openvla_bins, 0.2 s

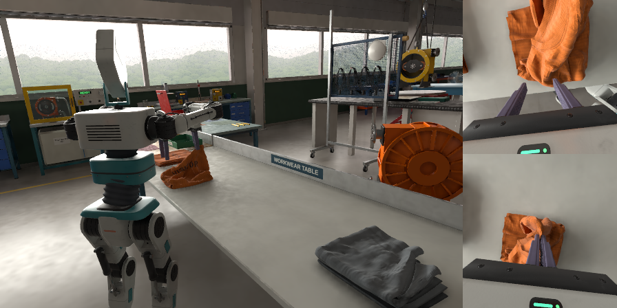R -216 -40 1858, 14 94 31, 54 18 -82, 3. L -416 19 1839, 6 97 26, 54 19 -82, 70. Base. Camera 1417, -5 -97 -25

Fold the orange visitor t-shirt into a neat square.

128 128 128 128 128 128 0 134 130 135 131 129 124 124 128 128 128
